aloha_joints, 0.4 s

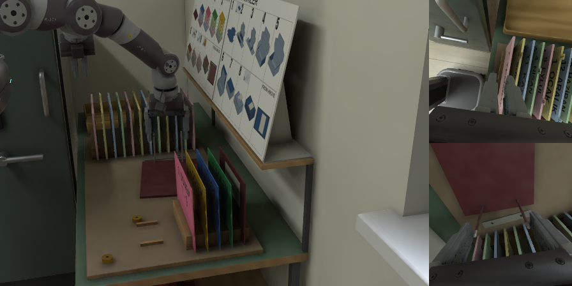R joints -27 71 16 43 11 46 -63, 550 91 868, 2 16 -99, -99 13 0, 94. L joints -1 7 27 126 131 -30 137, 321 268 1026, -1 37 -93, 100 1 0, 15. Torso joints 784. Base. Camera 374 -1288 1391, 21 91 -37, 97 -23 -2
[-0.018, 0.122, 0.467, 2.208, 2.288, -0.516, 2.383, 0.16, -0.464, 1.237, 0.273, 0.747, 0.191, 0.803, -1.106, 1.00, 0.784, 0.000, 0.000, 0.000]

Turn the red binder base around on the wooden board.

[-0.018, 0.122, 0.467, 2.208, 2.288, -0.516, 2.383, 0.16, -0.466, 1.262, 0.267, 0.729, 0.192, 0.798, -1.105, 1.00, 0.784, 0.000, 0.000, 0.000]
